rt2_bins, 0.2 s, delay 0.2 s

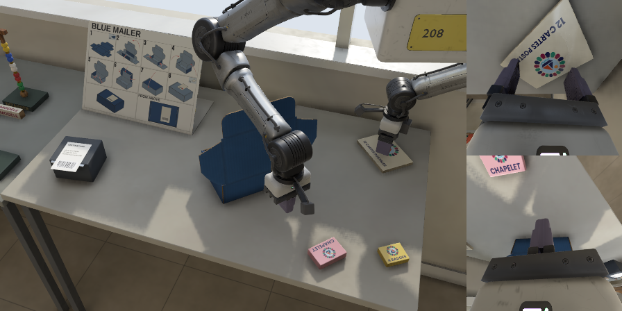R 112 -299 922, 0 1 -100, 54 -84 -1, 0. L -223 25 832, 0 0 -100, -88 47 0, 80. Base. Camera 848 -374 1778, -72 -5 -69, -5 100 -2

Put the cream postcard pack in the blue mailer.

0 128 128 128 128 128 128 254 130 128 124 128 128 123 38 128 128 128
